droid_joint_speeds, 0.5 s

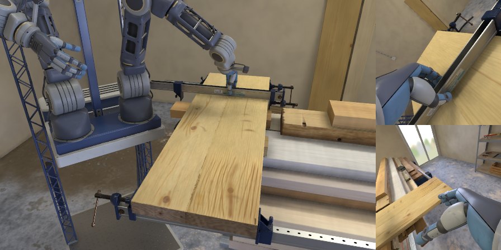R joints -6 -20 -26 118 48 64 0, 516 -107 1416, -2 87 -49, 95 -13 -27, 81, tips 13 -10 103, 18 89 104, 3 90 105, -11 90 102. L joints -6 16 -50 118 -32 53 106, 449 451 1182, 0 0 -100, 62 -79 0, 28, tips 13 -20 104, 18 -59 105, 4 -61 105, -10 -62 102. Torso joints 656. Camera 1314 -235 1635, -76 43 -49, 50 87 -1

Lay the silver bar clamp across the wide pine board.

[0.00, 0.00, 0.00, 0.00, 0.00, 0.00, 0.00, 0.00, 0.000, 0.000, 0.000, 0.000, 0.000, 0.000, 0.000, 0.000, 0.000, 0.000, 0.000, 0.000, 0.00, 0.00, 0.00, 0.01, 0.00, -0.01, 0.00, 0.72, 0.000, -0.010, 0.000, 0.000, 0.008, 0.000, 0.000, 0.010, 0.001, 0.000, 0.011, 0.000, 0.000]
